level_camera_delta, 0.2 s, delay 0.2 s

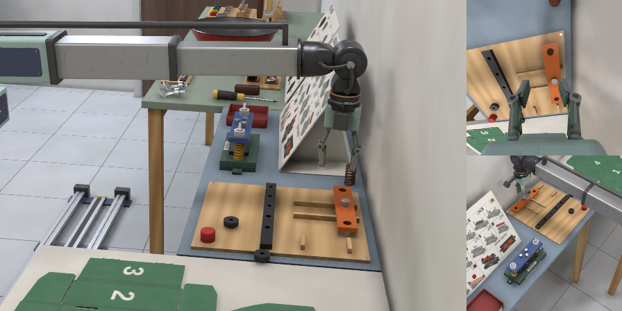R 248 571 1322, 0 100 1, 97 0 -22, 53. Camera 1487, 2 39 92, 100 -4 0

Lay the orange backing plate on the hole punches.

R519544463499484500500
